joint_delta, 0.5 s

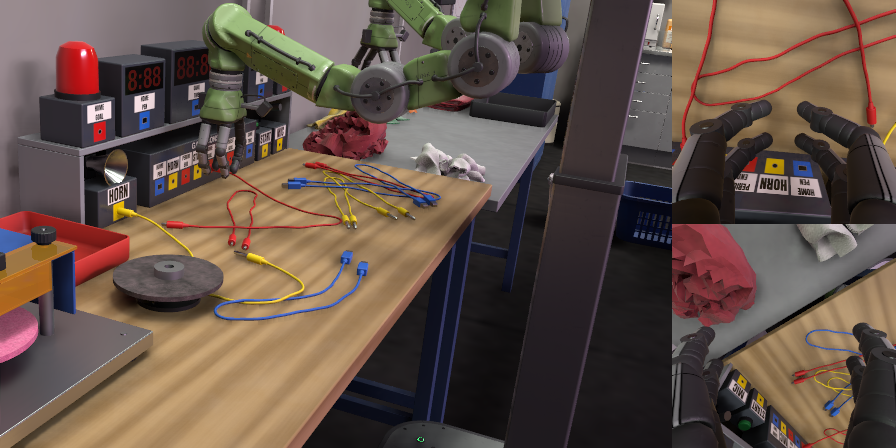R joints 29 -16 92 42 109 161 -70, 441 -400 189, 0 0 -100, -87 50 0, 126, tips 18 -74 147, 18 74 147, -18 74 147, -18 -74 147. L joints 1 -4 59 54 127 139 42, 533 201 85, 2 0 -100, -10 100 -1, 23, tips 18 19 146, 18 -20 147, -18 -19 147, -18 19 147. Torso joints 757. Base. Camera -148 1423 461, 32 -89 -32, -93 -37 9

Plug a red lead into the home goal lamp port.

R500501499500500500500500i500500500 L654542428496519473567501t500501500i500500500m500500500r500500500 B500500500
